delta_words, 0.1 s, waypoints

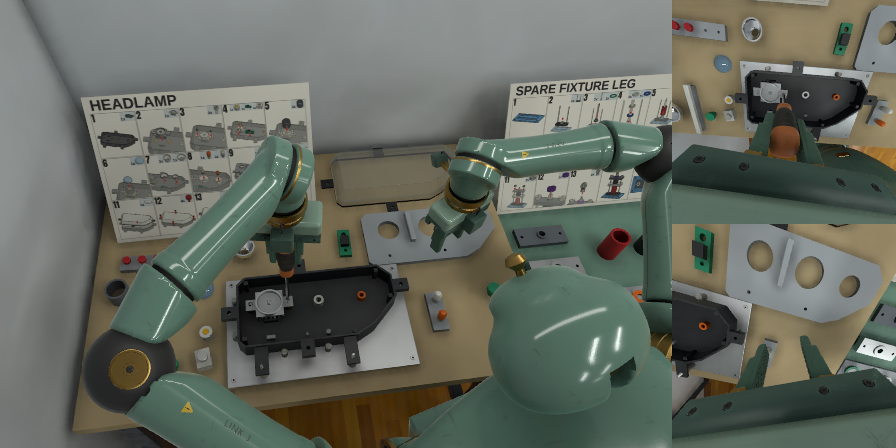R 238 774 515, 0 100 1, 80 0 60, 44. L -55 701 426, -2 100 0, 100 2 -1, 29. Base. Camera 902, 3 82 57, 100 -4 0

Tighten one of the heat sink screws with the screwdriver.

R right 0 L left 1 down 4 near 1 tipnear 1 cw 43 tipright 1 close 29 B500500500
